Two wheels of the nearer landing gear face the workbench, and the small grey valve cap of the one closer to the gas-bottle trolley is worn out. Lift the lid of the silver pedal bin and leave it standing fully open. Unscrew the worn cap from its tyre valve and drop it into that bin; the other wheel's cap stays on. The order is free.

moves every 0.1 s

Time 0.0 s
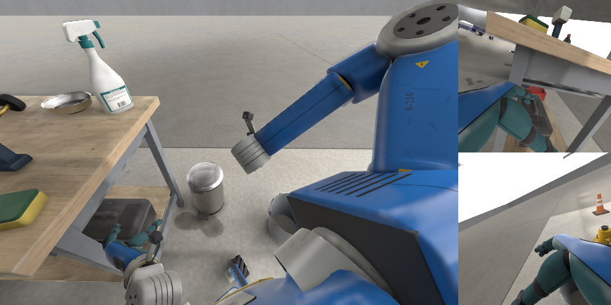C543 R533583367489545588599509508096t515488623i521606624m504606625e576512330 L434614301486551585599502516096t515512623i521394624m504394625e446633194 E467543

R500498499 L500499499
E506499
E523497
E548493
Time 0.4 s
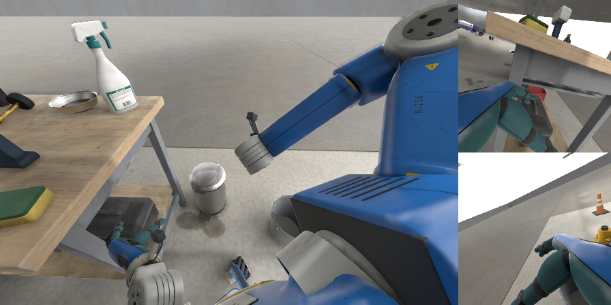C542 R539583365493546589600509504096t515488623i521606624m504606625e580513326 L437614303489551586599502511096t515512623i521394624m504394625e445633197 E470543

E576489
E604484
E629481
E651477
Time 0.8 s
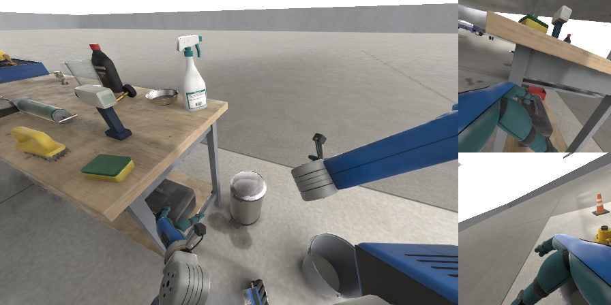C539 R589584337530546584592509462096t515488623i521606624m504606625e610513284 L471615323526551582595502469096t515512623i521394624m504394625e433634223 E494539

E667475
E677474
E680473
E677474
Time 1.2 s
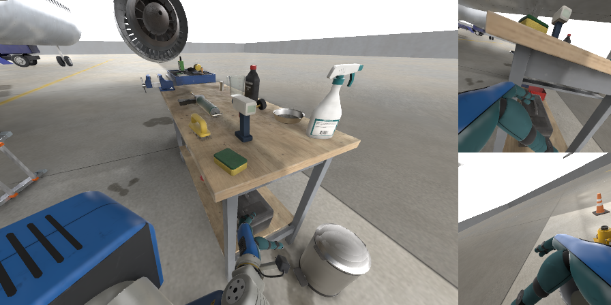C533 R634585251578546542543509410096t515488623i521606624m504606625e615515198 L536617319574551544550502414096t515512623i521394624m504394625e442636269 E536533

E668475
E654477
E634480
E610484
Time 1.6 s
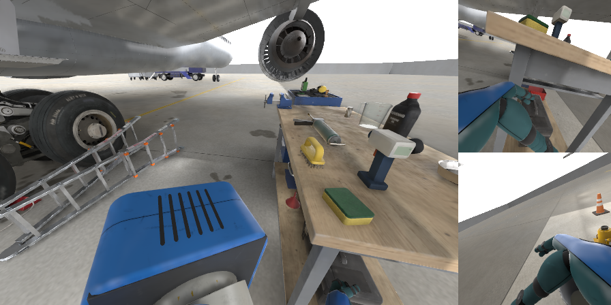C527 R618587167588546488482509402096t515488623i521606624m504606625e570517136 L580619280586551492489502401096t515512623i521394624m504394625e474637297 E573528

E582488
E551492
hold
hold
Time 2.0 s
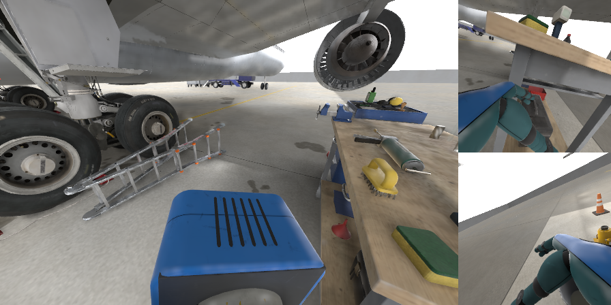C525 R600588142583546468460509409096t515488623i521606624m504606625e547517123 L588619261582551472467502406096t515512623i521394624m504394625e489638301 E586526

hold
hold
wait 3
B495499504
B485498511
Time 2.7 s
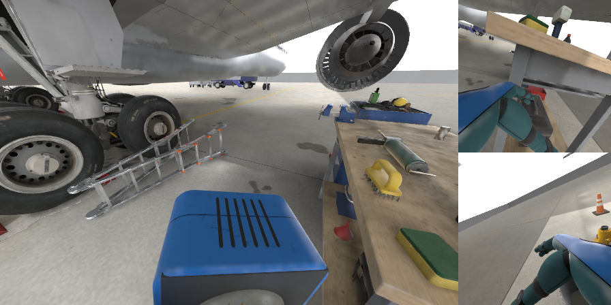C525 R599588142583546468460509409096t515488623i521606624m504606625e546517122 L588619261581551472466502406096t515512623i521394624m504394625e489638301 E586526

B471495520
B459493529
B448491537
B441489543
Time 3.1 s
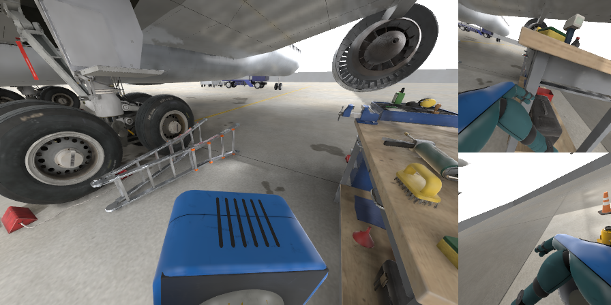C525 R599588142583546468460509409096t515488623i521606624m504606625e545517122 L588619261581551472466502406096t515512623i521394624m504394625e488638300 E586526

B436488546
B435487548
B435488547
B438488545
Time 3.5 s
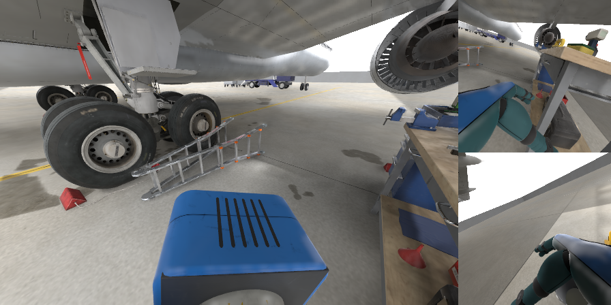C525 R599587142583546468460509409096t515488623i521606624m504606625e546517122 L588619260581551472466502406096t515512623i521394624m504394625e489638300 E586526

B446490540
B455492534
B466494525
B478496516
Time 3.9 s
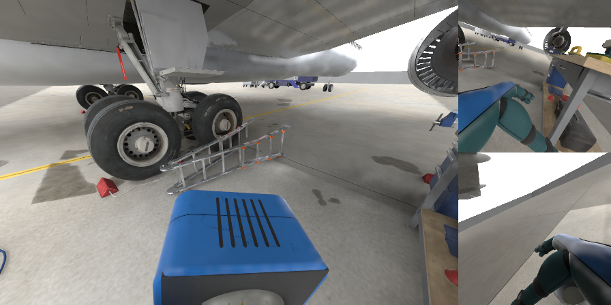C525 R599587142583545468460509409096t515488623i521606624m504606625e547517123 L588619261582551472466502406096t515512623i521394624m504394625e490638301 E586526

B491499507
B498506506
R502500502 B499514513
B498524523
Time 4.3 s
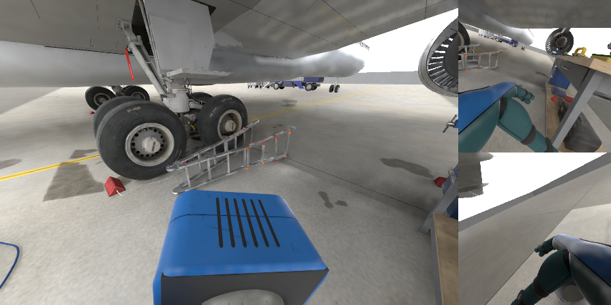C525 R599588143583546468460509409096t515488623i521606624m504606625e546517125 L588619262581551472466502406096t515512623i521394624m504394625e489638303 E586526

B496534533
B495543542
B493550550
B492556556
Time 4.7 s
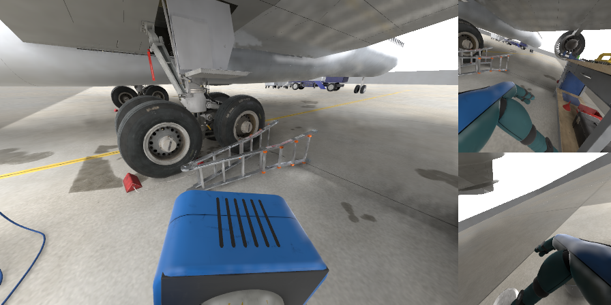C525 R599588143583546468460509409096t515488623i521606624m504606625e547517124 L588619262581551472467502406096t515512623i521394624m504394625e488638303 E586526

B491562562
B490567567
B489570570
B488572573
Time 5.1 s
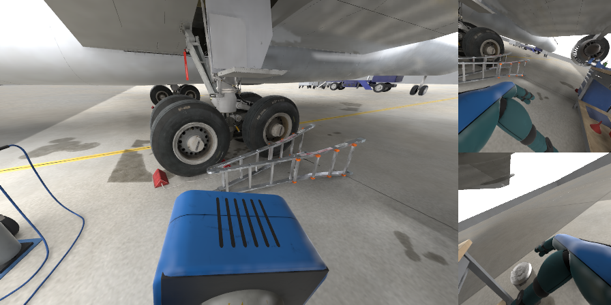C525 R599588143583546468460509409096t515488623i521606624m504606625e546517124 L588619262581551472466502406096t515512623i521394624m504394625e488638302 E586526

B488572573
B488572573
B489570570
B490567566
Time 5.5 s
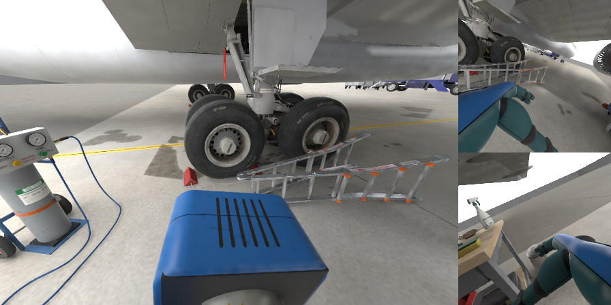C525 R599588142583546467459509409096t515488623i521606624m504606625e546517122 L588619261581551472466502406096t515512623i521394624m504394625e489638301 E586526

B490562562
B491556556
B493549550
B495541541
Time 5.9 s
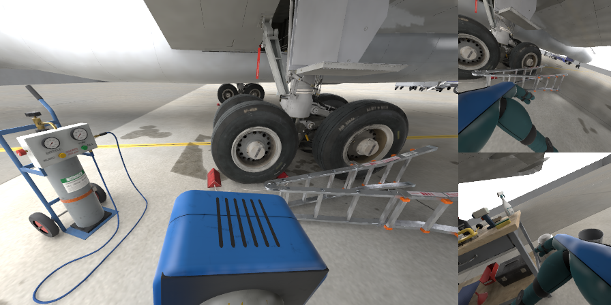C525 R599587141583545467459509409096t515488623i521606624m504606625e546517121 L588619260581551472466501406096t515512623i521394624m504394625e489638300 E586526

B496532533
B497524524
B499514514
hold
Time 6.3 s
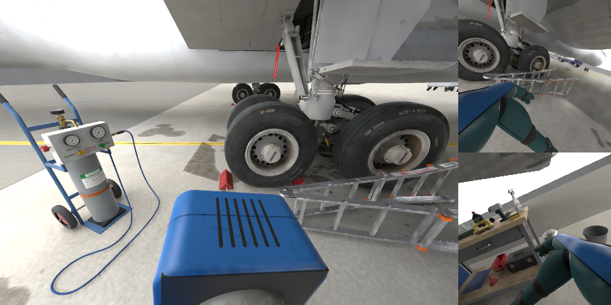C525 R599587141583545467459508409096t515488623i521606624m504606625e546517121 L588619260581551472466501406096t515512623i521394624m504394625e489638299 E586526

hold
hold
hold
hold
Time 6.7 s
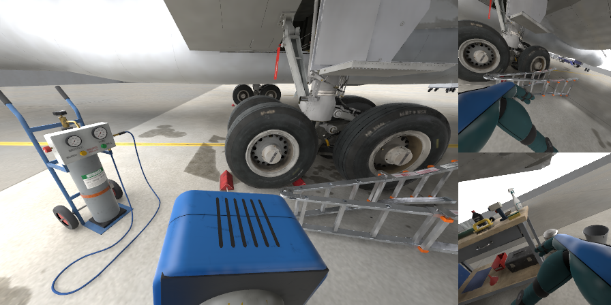C525 R599588142583546468460509409096t515488623i521606624m504606625e546517123 L588619261581551472466502406096t515512623i521394624m504394625e489638301 E586526

hold
hold
hold
hold
Ri499500500m500496500
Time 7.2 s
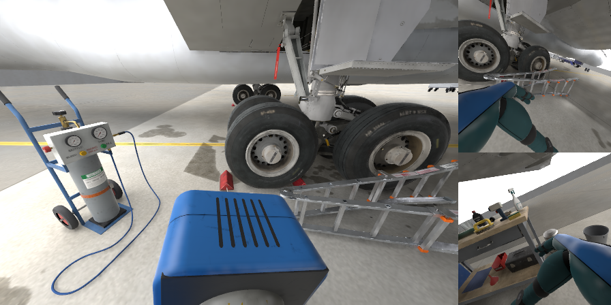C525 R599588142583546468460509409096t515488623i521606624m504606625e546517123 L588619261581551472466502406096t515512623i521394624m504394625e489638301 E586526

Ri497500500m500476497
Ri496500500m501449480
Ri495500500m502444456
Rm502463456
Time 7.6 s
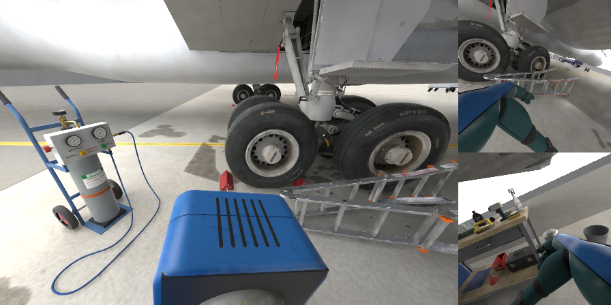C525 R599588142583546468460509409074t515488623i517605624m505550596e546517123 L588619261581551472466502406096t515512623i521394624m504394625e489638301 E586526

Rm501486471
hold
Rm500499494
hold
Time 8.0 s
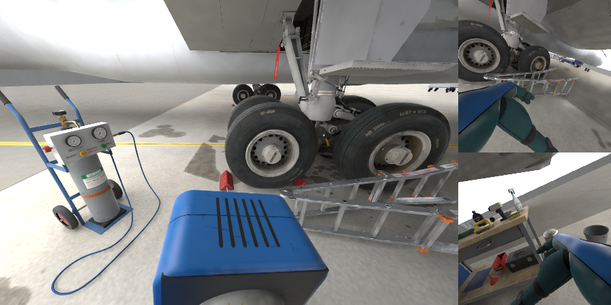C525 R599588142583546468460509409072t515488623i515605624m506544576e546517123 L588619261581551472466502406096t515512623i521394624m504394625e489638301 E586526

hold
hold
hold
L501501500502503501500e499500501
L504504500505506502500e497499501
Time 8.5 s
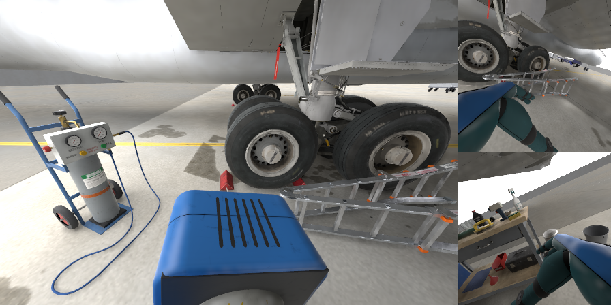C525 R599588142583546468460509409072t515488623i515605624m506544574e546517123 L589620260580552471464503407096t515512623i521394624m504394625e489638301 E586526

L507507499509510504500e495499502
L509510499512514504500e494498503
L511512500515517505500e492498504
L512514502517520504500e489498505
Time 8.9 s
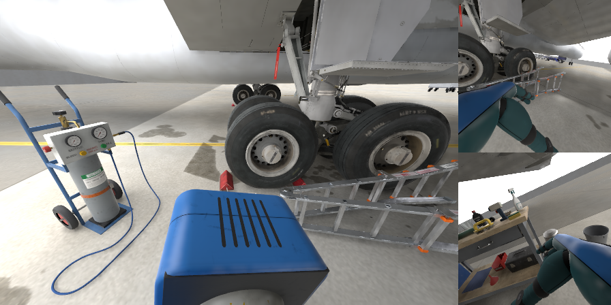C525 R599588142583546468460509409072t515488623i515605624m506544574e546517123 L592624260571562466447515417096t515512623i521394624m504394625e487637302 E586526

L512513504519522503500e488497505
L511513506520524501500e486496506
L511511510521524498500e485495506
L510508515522523495500e484495507
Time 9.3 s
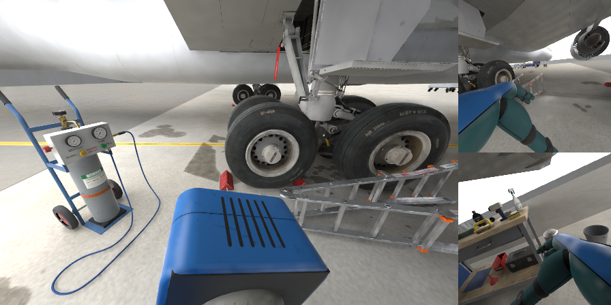C525 R599588142583546468460509409072t515488623i515605624m506544574e546517123 L597630262560572464425534444096t515512623i521394624m504394625e482636304 E586526

L508504520523521492500e484495507
L507500524523518489500e484494506
L506496528522515487500e484494506
L505492531522511485500e485493505
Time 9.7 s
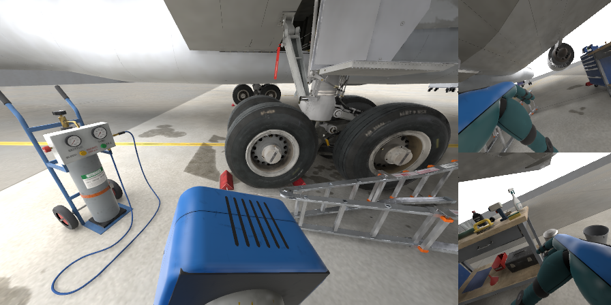C525 R599588142583546468460509409072t515488623i515605624m506544574e546517122 L600630272563573472422558476096t515512623i521394624m504394625e476634307 E586526

L504489534521508484500e486494505
L502487534519505484500e487494504
L501486534517503486500e489495503
L500486531515500487500e490495502
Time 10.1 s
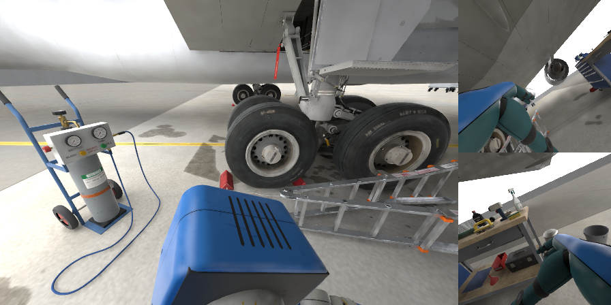C525 R599588142583546468460509409072t515488623i515605624m506544574e546517122 L601625285575564484435576497096t515512623i521394624m504394625e471631309 E586526

L499487526512499489500e492496502
L498490519509499492500e494497501
L498492513506499495500e496499500
L499496506e498500499
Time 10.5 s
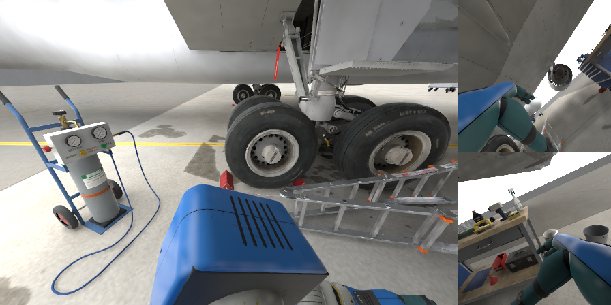C525 R599588142583546468460509409072t515488623i515605624m506544574e546517122 L601622292581558492442582505096t515512623i521394624m504394625e468630310 E586526

Le499500499
hold
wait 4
L499498500500500499500
hold
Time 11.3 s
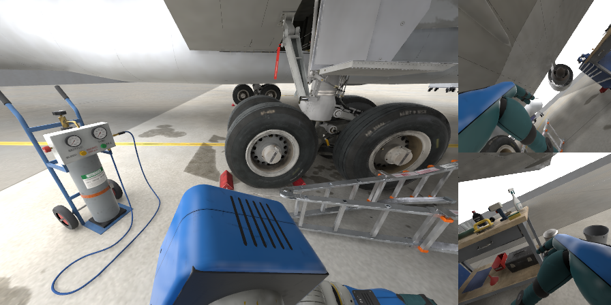C525 R599588142583546468460509409072t515488623i515605624m506544574e546517122 L601621292582557493443582505096t515512623i521394624m504394625e468630309 E586526

L498498501
hold
hold
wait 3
R495505498505503501500t500504501i500492501 Lt500496501i500504501m500505500
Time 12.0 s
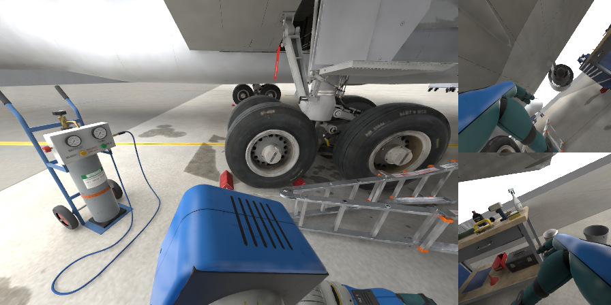C525 R599588142583546468460509409072t515488623i515605624m506544574e546517122 L601621293582557493443582505096t515512623i521394624m504394625e468630310 E586526

R490513496511506501500t500512502i500483502 Lt500489501i500512501m500512500
R484523493518510502500t500511501i500484501e485505485 Li500513501m500512500
R480529491523513503500t500513500i500487500e480506484 Lt500487500i500512500m500512500
R478534491527515504500t500510500i500488500e474507481 Lt500488500i500511500m500512500
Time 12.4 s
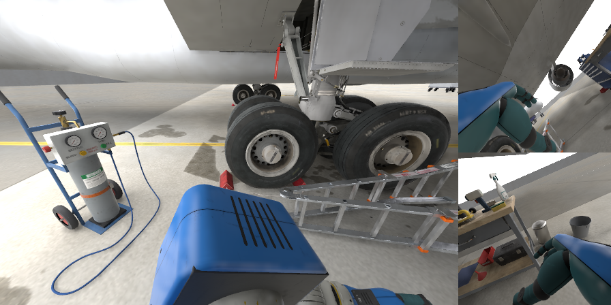C525 R594596139578554469449526418051t515500625i515588625m506544574e542519118 L601621293582557493443582505078t515500624i521408626m504406625e468630310 E586526

R477537493530516503500t500511500i500487500e468515475 Lt500487500i500511500m500512500
R477537498532517503500t500513500i500488500e465522472 Lt500498500i500499500m500503500
R478535502533518502500t500511500i500488500e464526473 Lt500490500i500505500m500502500
R481531509532518501500t500510500i500495500e467523478 Lt500496500i500504500m500505500
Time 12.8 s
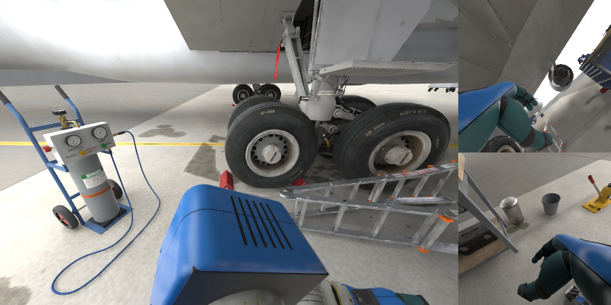C525 R585611139570568478432552448029t515514625i515573625m506544574e529526108 L601621293582557493443582505061t515491624i521414626m504415625e468630310 E586526

R483529515532518500500t500509500i500495500 Li500504500m500505500
R486526521532517499500t500505500i500499500 Lt500499500i500501500m500501500
R488523523532517499500t501506499i501490498m500500499 Lt501486498i500509499m500504499
R491519525531518499500t500504500i500498500m500500501 Lt500501500i500501500m500501500
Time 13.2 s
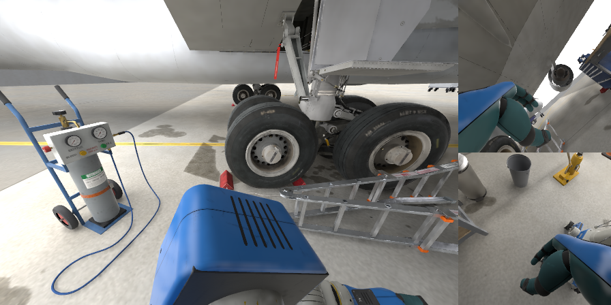C525 R580622146567574492425566490019t515522624i516568625m506544574e518535102 L601621293582557493443582505049t515484624i521420626m504419625e468630310 E586526

R494515526531518499500t501509498i501491498m500500499 Lt500492499i500507499m500505499
R498511529531519498500t501520495i502483495m500500497e478519493 L500499500t499506500i500497500m500500501
R500508530531519497500t499500500i499503500m500500501e479518495 Lt500504500m500499500
R502505530530519497500m500500501e482516496
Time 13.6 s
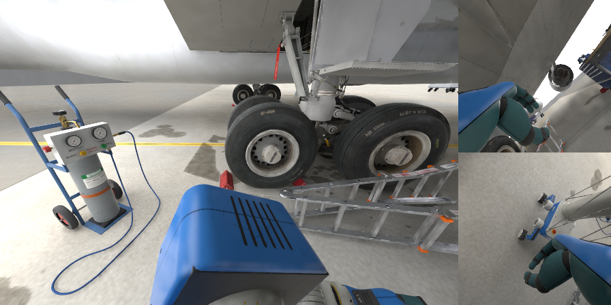C525 R579628157568573506430562536000t516536622i517555622m506543572e509543099 L601621292582557493443582505046t515483624i521423625m504422625e468630310 E586526

R504502530530519498500i498513503m500500502e483518496 Lm500499500
R506499529531519498500t500495501e484520497
R508496528531520498500e484524498
R510494526530520498500e482532498
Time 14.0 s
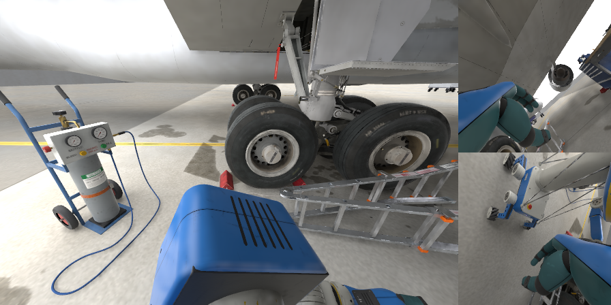C525 R581628168573567515447541574015t515526624i515568625m506544574e503550098 L601621292582557493443582505049t515485624i521421625m504420625e468630310 E586526

R512491525530520499500e481537499
R514490523530520499500e482541501
R515489520530520499500e483542504
R516489518530521500500e481548507
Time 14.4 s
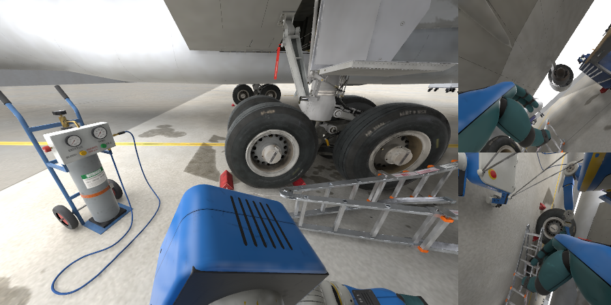C525 R587624177579559520471507595015t515525624i515568625m506544574e497564099 L601621292582557493443582505049t515485624i521421625m504420625e468630310 E586526

R516489516530521501500
R517489513530521502500
R517489511529520502500
R517490509529520503500
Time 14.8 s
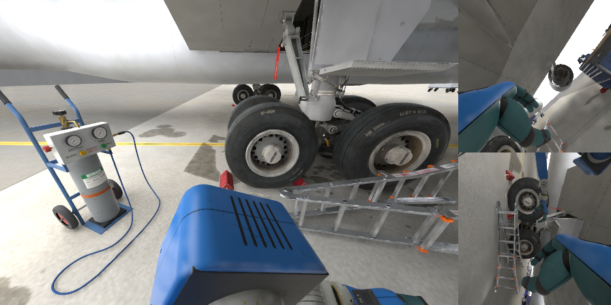C525 R594620182583553519499468595015t515525624i515568625m506544574e491583103 L601621292582557493443582505049t515485624i521421625m504420625e468630310 E586526

R516491508529520504500
R516493506529520505500
R515496506529520506500
R514499506529520508500
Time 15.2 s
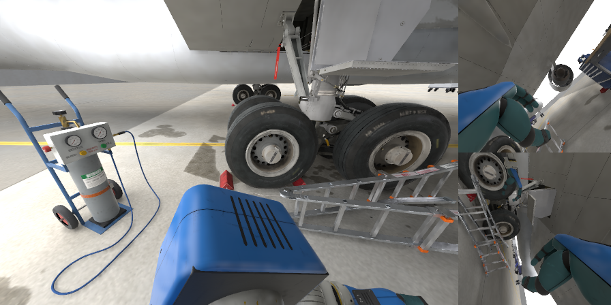C525 R601618185584551517525435572015t515525624i515568625m506544574e487600112 L601621292582557493443582505049t515485624i521421625m504420625e468630310 E586526

R513501506529519509500
R513503506530519509500e500534528
R512505506529518509500e499534531
R510505505525516508500e500529529
